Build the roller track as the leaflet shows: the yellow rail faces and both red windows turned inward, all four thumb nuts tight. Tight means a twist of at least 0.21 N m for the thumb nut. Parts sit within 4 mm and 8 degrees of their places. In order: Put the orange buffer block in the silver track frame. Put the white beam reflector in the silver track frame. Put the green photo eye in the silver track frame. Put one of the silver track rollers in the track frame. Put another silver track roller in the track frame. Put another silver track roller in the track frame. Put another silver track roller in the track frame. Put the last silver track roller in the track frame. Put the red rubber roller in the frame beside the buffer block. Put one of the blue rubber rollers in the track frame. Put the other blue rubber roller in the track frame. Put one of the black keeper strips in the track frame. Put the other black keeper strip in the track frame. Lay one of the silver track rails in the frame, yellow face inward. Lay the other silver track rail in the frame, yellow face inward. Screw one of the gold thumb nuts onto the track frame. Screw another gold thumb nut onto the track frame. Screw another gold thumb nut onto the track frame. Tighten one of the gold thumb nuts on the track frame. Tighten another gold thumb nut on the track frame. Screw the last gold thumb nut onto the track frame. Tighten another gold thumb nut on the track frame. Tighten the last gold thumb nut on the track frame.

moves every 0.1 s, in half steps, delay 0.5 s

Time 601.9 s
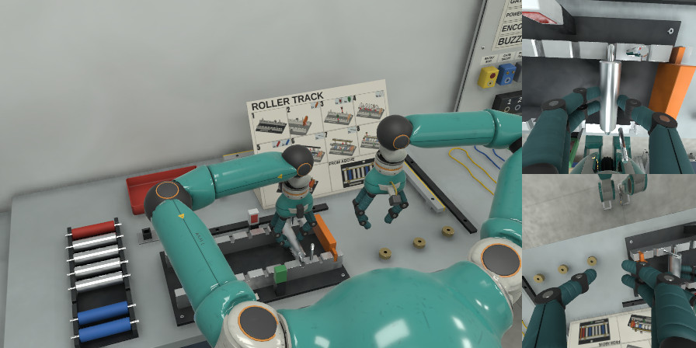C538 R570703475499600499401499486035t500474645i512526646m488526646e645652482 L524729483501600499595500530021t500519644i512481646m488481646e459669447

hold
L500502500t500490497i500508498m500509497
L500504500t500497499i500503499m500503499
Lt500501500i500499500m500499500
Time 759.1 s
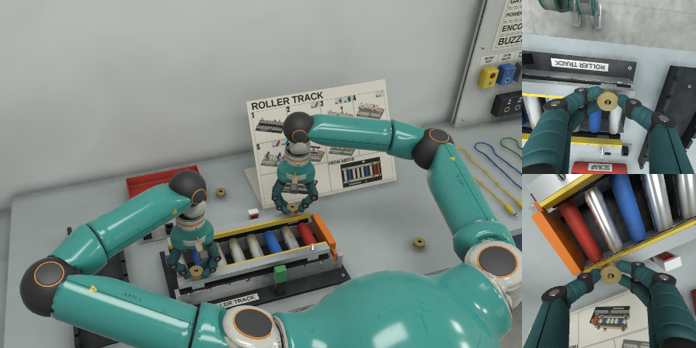C538 R524718501499600500400499508020t500481645i512519646m488519646e599667492 L469718447500600499406500465021t500519645i512482646m488481646e421662390

Rt500498500i500502500m500501500
R499502498499498498500t500497500i500503500m500502500
Rt500496500i500504500m500503500
R500500500500500500500t500495500i500504500m500505500
R503500501t500496500i500503500
Rt500497500i500503500
R500496500m500501500
R500480500
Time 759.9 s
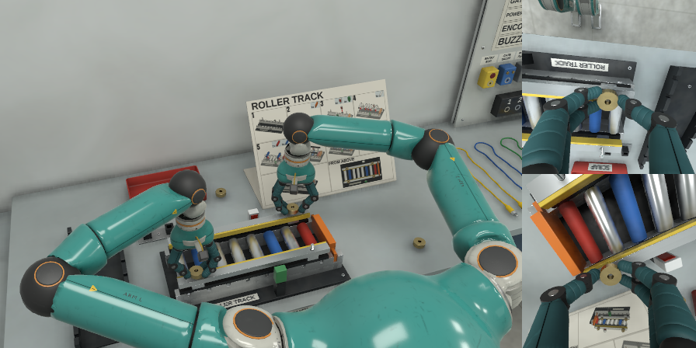C538 R524718500500600500400500507026t500478645i512521646m488522647e598667492 L469718447500600500406500465021t500519645i512482646m488481646e421662390

R504462499
R523454498500494500500
R548456497500486500500t500498500i500502500m500502500
R580478496500474500500e577484501
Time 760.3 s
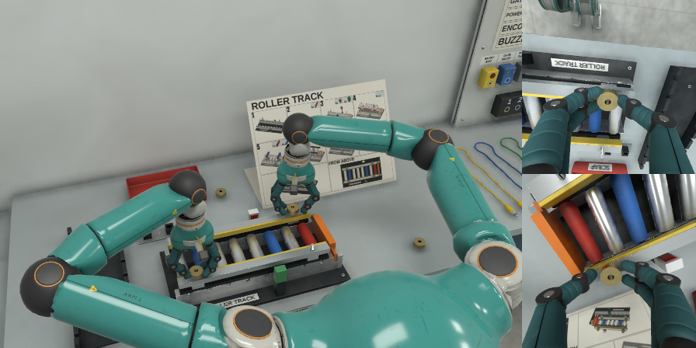C538 R524718501500600500400500507034t500474645i512525646m488526647e599667492 L469718447500600500406500465021t500519645i512482646m488481646e421662390

R606504492500462500500t500498500 Lm500509497
R619524492500456500500
R617534492500458500500
R616538491499460498500
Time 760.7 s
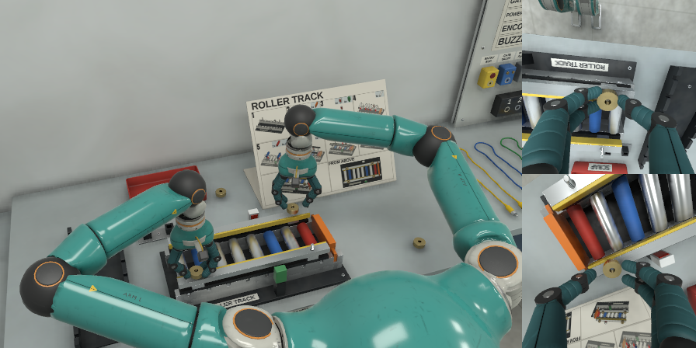C538 R526712500500600500400500506035t500473645i512526646m488526647e600664491 L469718447500600500406500465021t500519645i512482646m488481646e421662390

R616540491499460498500
R614540491499460498500e607506455
R615540493499462498500
R614540491500462500500
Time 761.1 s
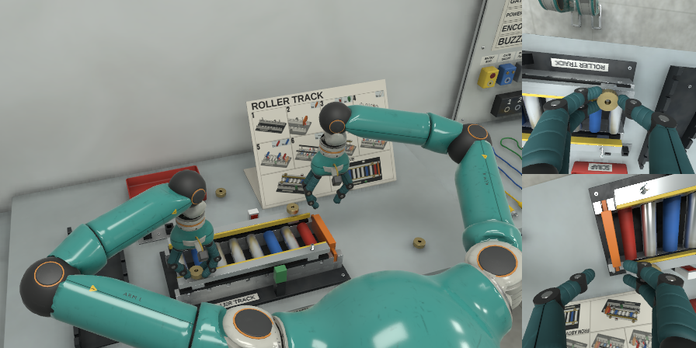C538 R550712499499600501403499476039t500471645i512528646m488528647e628665490 L469718447500600500406500465021t500519645i512482646m488481646e421662390

R614544491500462500500
R608544492499468498500
R598546493499476498500
R569542496500486500500
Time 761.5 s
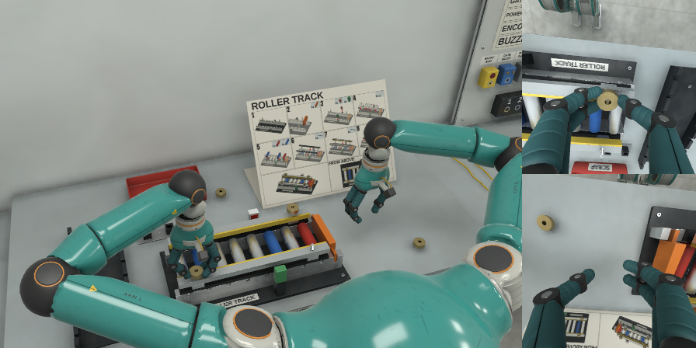C538 R575720497499600501414500449040t500471645i512528646m488528647e652667481 L469718447500600500406500465021t500519645i512482646m488481646e421662390

R540534498
R517520500
hold
R500500500500500500500
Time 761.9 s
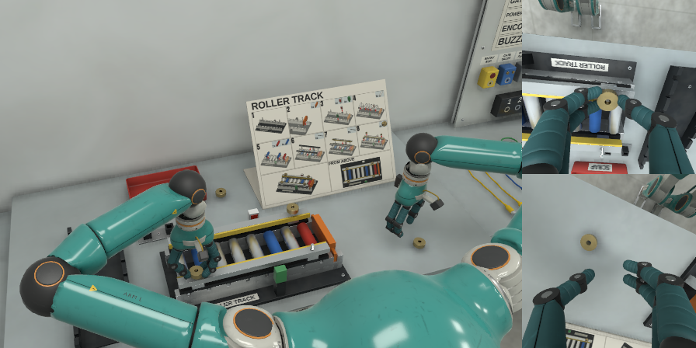C538 R597729496500600500428500430040t500471645i512528646m488528647e667667469 L469718447500600500406500465021t500519645i512482646m488481646e421662390

hold
hold
R501510502
R499520503499500498500
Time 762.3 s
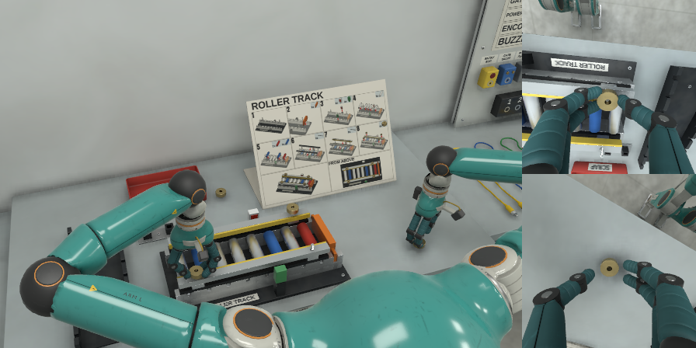C538 R607736495499600500433500426040t500471645i512528646m488528647e673665461 L469718447500600500406500465021t500519645i512482646m488481646e421662390

R499524503
R500522500t500504500i500496500m500496500
R500516500t500512500i500488500m500488500
R499508498m500488500
Rt500502499i500498499m500498499
Rt500505498i500496498m500497498
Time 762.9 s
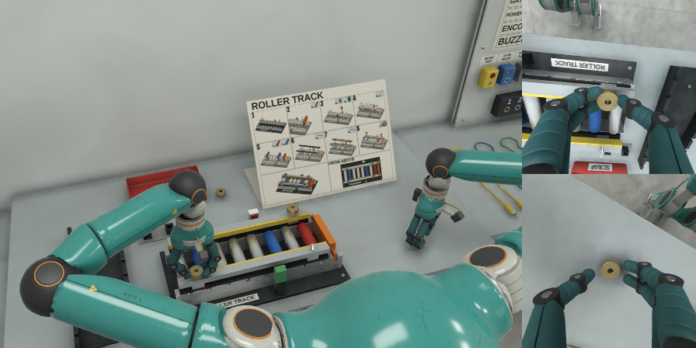C538 R607738495500600500433500426040t500471645i512528646m488528647e673666462 L469718447500600500406500465021t500519645i512482646m488481646e421662390

Rt500511496i500493497m500493497
Rt500512496i500491498m500491498
R500496500t500511496i500491498m500491498
R495478498500498500500t500511496i500490497
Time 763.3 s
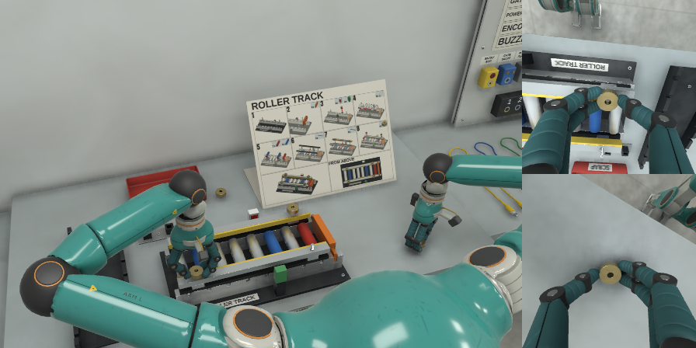C538 R607742495500600500433500426023t500479646i512520647m488520647e672668463 L469718447500600500406500465021t500519645i512482646m488481646e421662390

R483460494500492500500m500491497
R454450485500468500500
R427448476500442500500e459502545
R417454471500424500500e448502554
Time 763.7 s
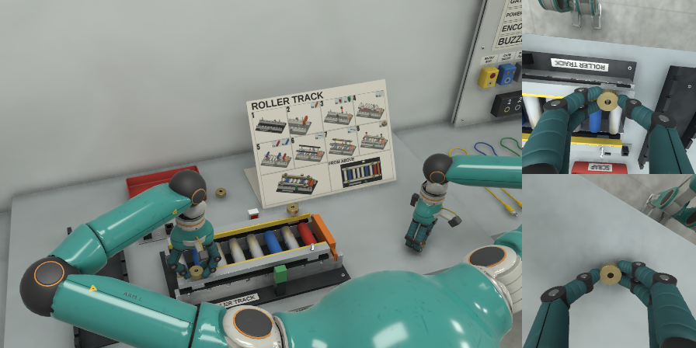C538 R607742495500600500433500426021t500481645i512519646m488519646e672668463 L469718447500600500406500465021t500519645i512482646m488481646e421662390

R416462470500416500500e441506559
R414468470500412500500e433512559
R412468471500412500500e421506557
R412468471500412500500
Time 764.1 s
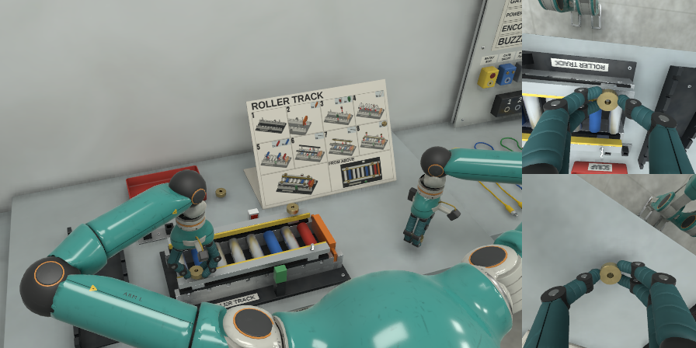C538 R600733493500600500446500416021t500481645i512519646m488518646e668667468 L469718447500600500406500465021t500519645i512482646m488481646e421662390

R412470471499414503500
R413474468498412501500
R412468469500412500500
R412470469500412500500e398496530
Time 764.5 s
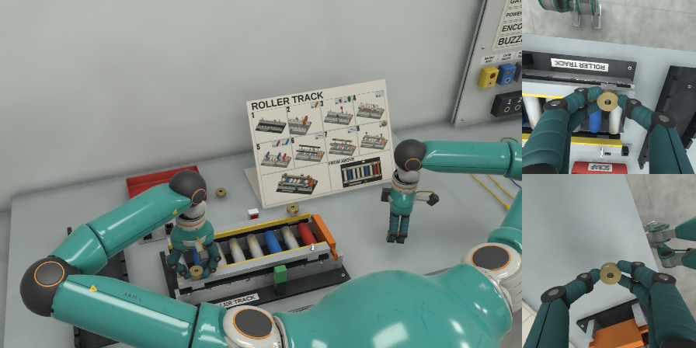C538 R581725486500600500506500400021t500481645i512519646m488518646e653669480 L469718447500600499406500465021t500519645i512482646m488481646e421662390

R412474471501414502500e401490520
R410476470501418502500
R412478469500428500500
R429492475500454500500
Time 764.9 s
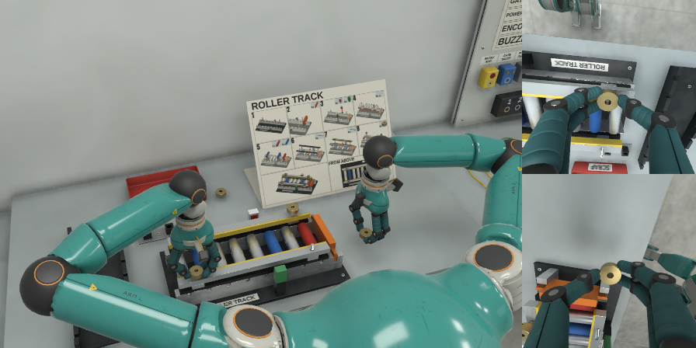C538 R564719481500600500560500420021t500481645i512519646m488518646e638670488 L469718447500600499406500465021t500519645i512482646m488481646e421661390

R456506485501480502500
R480508493499494503500
R495502498
hold
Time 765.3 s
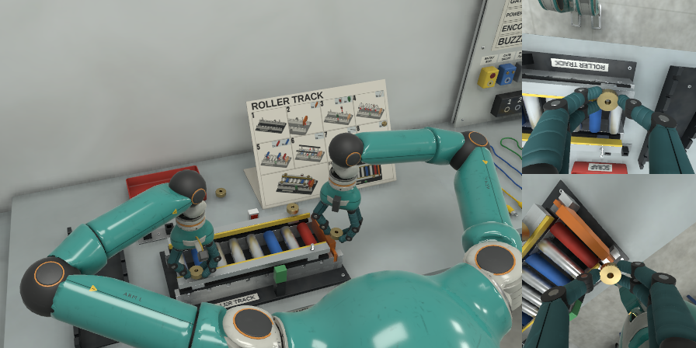C538 R542713473500600500598500478021t500481645i512519646m488518646e610668493 L469718447500600499406500465021t500519645i512482646m488481646e421662390

hold
hold
R500502500
R497506499
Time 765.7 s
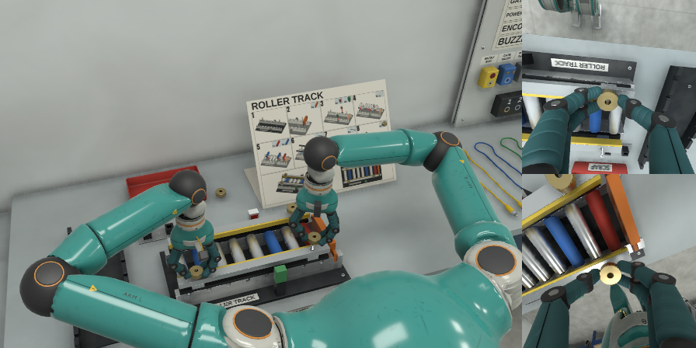C538 R534713470500600500600500494021t500481645i512519646m488518646e604669493 L469718447500600499406500465021t500519645i512482646m488481646e421662390

R497508499
R498510501
R500510500
R500510500
R500510500
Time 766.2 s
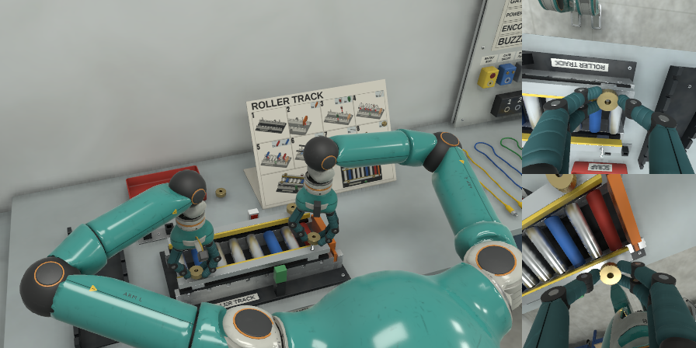C538 R534714470500600499600500493021t500481645i512519646m488518646e604669493 L469718447500600500406500465021t500519645i512482646m488481646e421662390

R500512500
R500508500
hold
hold
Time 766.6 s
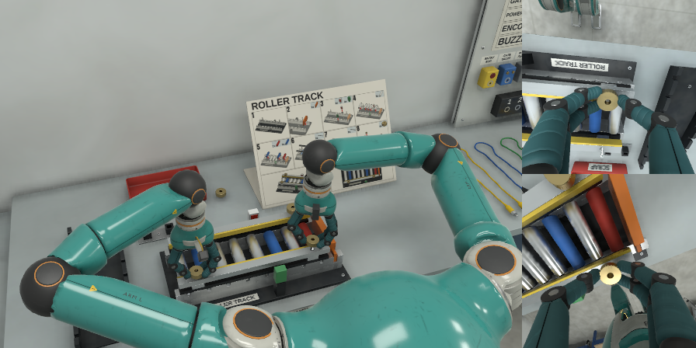C538 R533716470500600499600500493021t500481645i512519646m488518646e604671493 L469718447500600500406500465021t500519645i512482646m488481646e421662390

R500500500502544499500e499486498 L500500500500544500500
R500500500500588500500 L502500499500588500500
R500498500500604500500 L502500499500606500500
R500498500500606500500 L502500499499610503500
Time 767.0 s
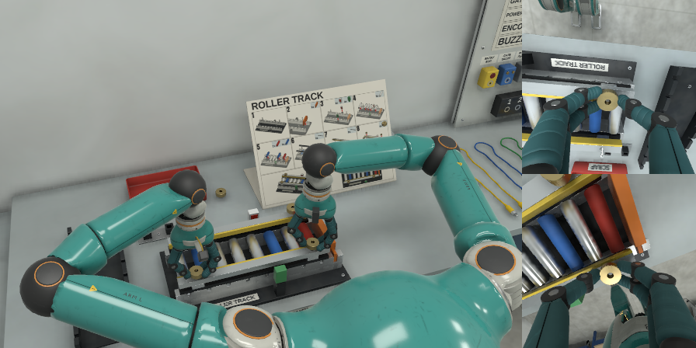C538 R533718470500600499600500493021t500481645i512519646m488518646e604672493 L469718447500600500406500465021t500519645i512482646m488481646e421662390

R500498500500608500500e506480498 L504500499499610503500m500508498
R501498497500606500500 L504500499498610501500
R501498497500606500500 L504500499500610500500e500502500
R499496498500606500500 L504500499500608500500
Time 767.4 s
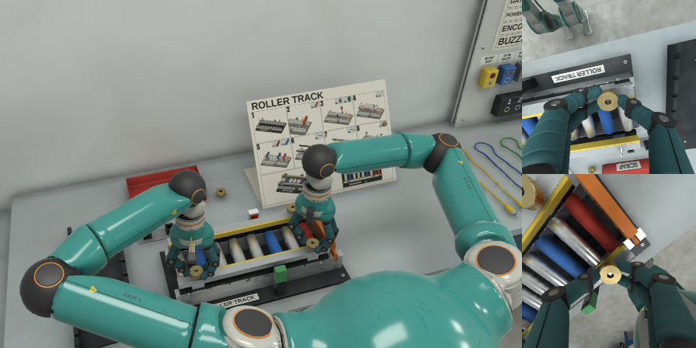C538 R533718470500600500589500454021t500481645i512519646m488518646e604670493 L469718447500600500400500505021t500520645i512482646m488481646e421662390

R499496498500606500500i500492498m500493498 L504500499498608501500
R499498498501606502500 L504500499498610501500
R499498496501606502500e501482497 L503500497498610501500e498498501
R497496497500606500500 L503500497500610500500
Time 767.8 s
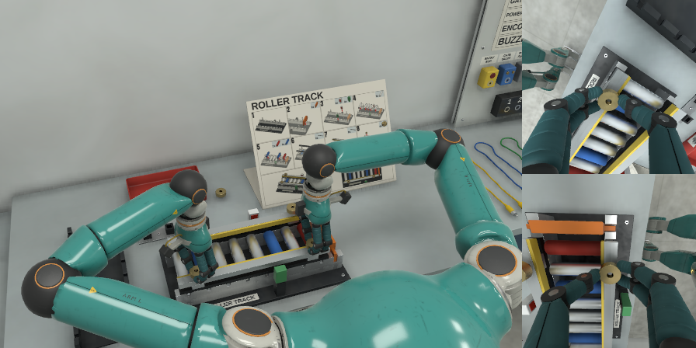C538 R534718470500600500529500404021t500480645i512519646m488518646e605667492 L469718448500600500435500576021t500520645i512483646m488482646e421664391

R497498499500608500500 L503500497500610500500
R497498499500608500500e500480496 L501500497498610501500
R497496499501606502500 L501500497498610501500
R497498499501606502500 L500500496498610501500
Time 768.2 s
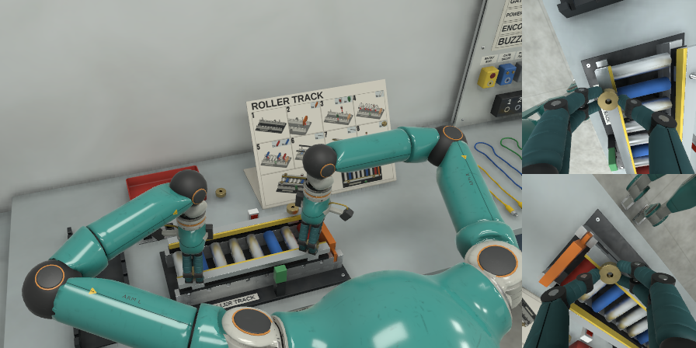C538 R534718470500600500444500417021t500480645i512518646m488518646e606663492 L469718448500600500518500598021t500520645i512483646m488482646e421665391

R497498499500606500500 L500500496500608500500
R496496500500606500500e498478494 L499500496500608500500
R496496500501606502500 L499500496499610503500e500500500
R496496500501608502500 L499500498499610503500
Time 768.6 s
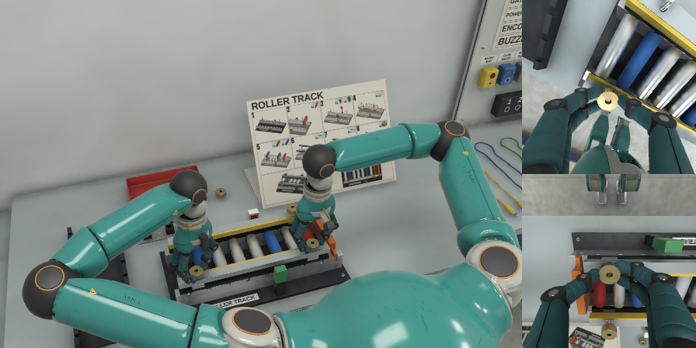C538 R534718470500600500404501473021t500480645i512518646m488517646e606661491 L469718448500600500578500563021t500520645i512482646m488482646e420665392

R496498500500608500500 L499500498498608501500
R496498500500606500500 L497500499500610500500
R496496501501606502500 L497500499500608500500
R498496501501606502500e503474490 L497500499499608503500e498504501
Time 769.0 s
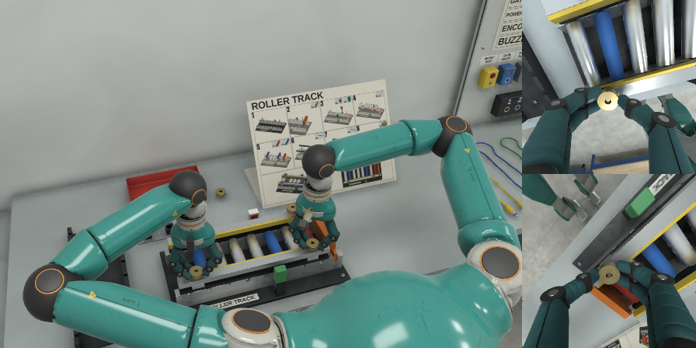C538 R534718470500600500418500558021t500479645i512517646m488517646e606656490 L470718448500600500597500478021t500519645i512482646m488482647e420667392

R496498501500608500500 L498500501498608501500
R496498501500608500500t500509497i500495498m500496499 L498500501500608500500t500491497i500506498m500506498
R496498501500606500500t500503499i500498499m500498499 L500500500500606500500t500497499i500502499m500502499e498502501
R498498501500592500500t500499500i500501500m500501500 L500500500498592501500t500501500i500499500m500499500
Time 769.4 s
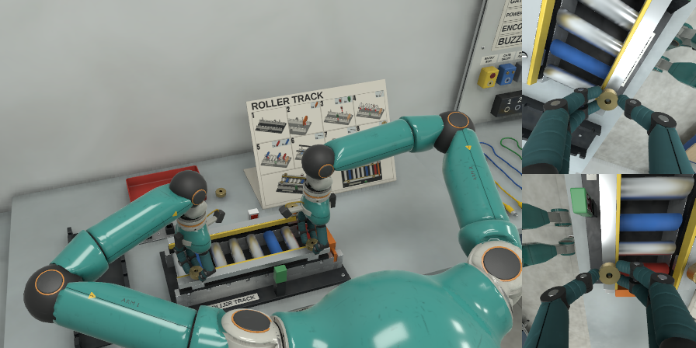C538 R534718470500600500484500599021t500479645i512518646m488517646e606653489 L470718447501600500551500414021t500519645i512482646m488481647e420669392

R498498501500518500500t500497500i500502500m500501500 L501500502500518500500t500502500i500498500m500498500
R500498500500436500500t500496500i500503500m500502500 L501500502500436500500t500503500i500497500m500497500
R500500500500396500500t500495500i500504500m500503500e498518507 L500500500500398500500t500503500i500495500m500496500
R500500500500388500500i500506500m500506499 L500500500500390500500t500506500i500494500m500494500
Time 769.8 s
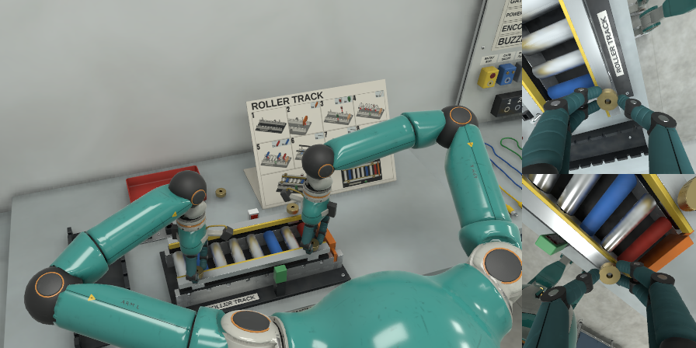C538 R534718470500600500559500581021t500480645i512518646m488519646e606648487 L469718447500600500474500403022t500520645i512482647m488481647e420669392

R500500500500388500500t500497500m500505500 L500500500502388499500t500504500m500496500
R502502499500388500500e500518506 L500500500502388499500e501488491
R500500500500390500500 L500498500502390499500
R500500500500390500500 L500498500502390499500
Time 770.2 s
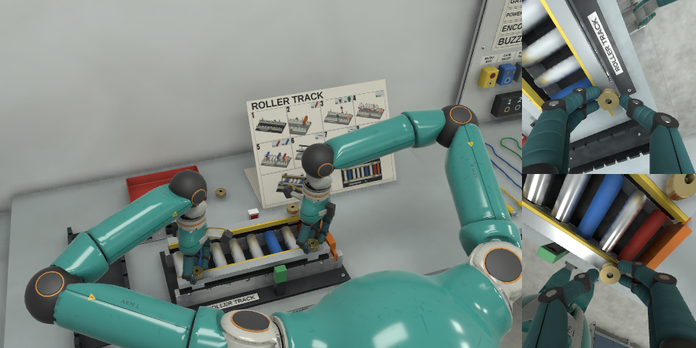C538 R534718470500600500537500593029t500475645i512521646m488522647e606649488 L470718448500600500499500400028t500523646i512478647m488478647e420669393

R500500500500390500500 L500500500500390500500
R501500502500390500500e500516504 L500502500499390498500
R500500500500388500500 L500500500502388499500
R500502500500388500500 L500500500502388499500
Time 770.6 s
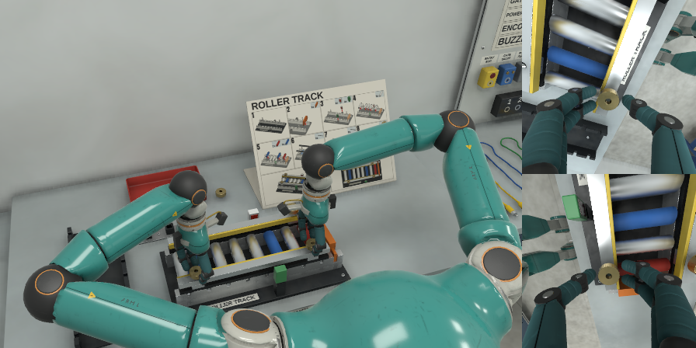C538 R534718470500600500456500590036t500473645i512526646m488526647e606653489 L470718448500600500573500432036t500527646i512474647m488474647e420667392

R500502500500390500500e500516504 L500502500502390499500
R500500500500390500500 L500500500500390500500
R502500499500390500500 L500500500500390500500e501488497
R500502500500388500500e497516503 L500500500501388497500
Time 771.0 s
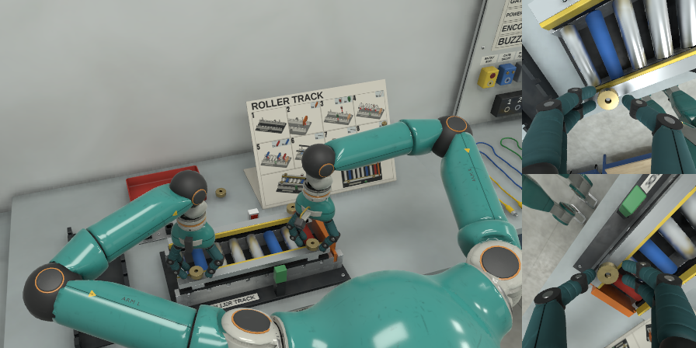C538 R533717470500600500404500529036t500472645i512526646m488526647e606658490 L469718448500600500600500507037t500527646i512474647m488474647e420666392

R500500500502388499500 L500498500502388499500
R498498501500388500500 L500500500500388500500
R500502500499390498500 L500502500499390498500
R500500500500390500500e499512503 L500500500502390499500
